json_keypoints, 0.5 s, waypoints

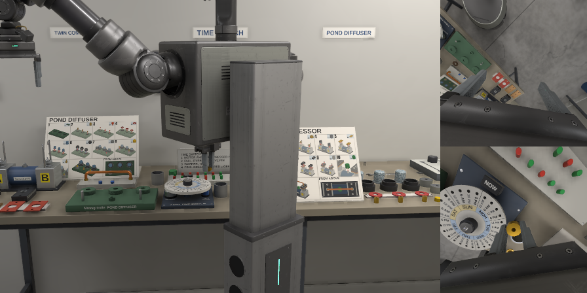R 394 -203 109, 0 0 -100, 21 -98 0, 27. L 417 477 480, 0 0 -100, 0 100 0, 110. Base. Camera -899 822 587, 74 -63 -23, -64 -77 0
{"right": {"points": [394.0, -203.0, 228.6, 389.0, -180.4, 108.6, 398.9, -226.3, 108.7]}, "left": {"points": [417.4, 476.9, 600.3, 417.3, 542.0, 480.3, 417.3, 412.0, 480.3]}, "base": [0.0, 0.0, 0.000]}

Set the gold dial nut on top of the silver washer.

{"right": {"points": [388.9, -135.9, 240.0, 383.5, -128.0, 120.0, 394.6, -144.6, 120.0]}, "left": {"points": [417.2, 476.9, 600.4, 417.2, 541.9, 480.4, 417.2, 411.9, 480.4]}, "base": [-0.1, 0.0, 0.000]}
